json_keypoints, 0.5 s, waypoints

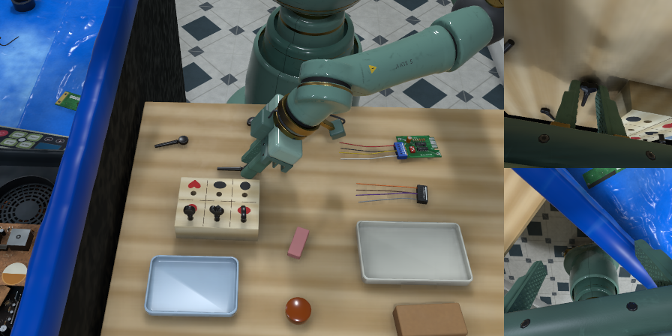R 520 -77 204, 0 0 -100, 0 -100 0, 110. L 640 237 19, 28 -41 -87, 84 54 1, 21. Camera 1094 542 721, -51 -34 -79, -57 82 2
{"right": {"points": [520.1, -77.2, 323.6, 519.8, -12.3, 203.6, 519.9, -142.3, 203.7]}, "left": {"points": [606.2, 287.0, 123.4, 656.7, 248.4, 19.6, 622.6, 226.2, 19.2]}}

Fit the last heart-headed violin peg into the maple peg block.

{"right": {"points": [519.7, -77.3, 323.9, 519.6, -12.4, 203.9, 519.6, -142.4, 204.0]}, "left": {"points": [627.1, 244.4, 173.0, 667.0, 230.6, 60.3, 647.9, 226.9, 55.7]}}
